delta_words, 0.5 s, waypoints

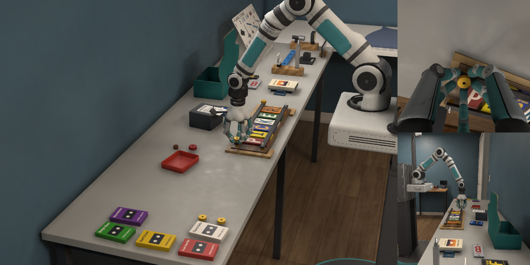R 146 1023 2168, 0 100 0, 79 0 61, 33, tips 0 -25 146, 24 -7 146, 14 20 146, -15 20 146, -23 -7 146. Base. Camera 1078, 0 42 91, 100 1 0

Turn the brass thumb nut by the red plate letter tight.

R right 0 ccw 59 open 1t500500500i500500500m500500500r500500500l501500500
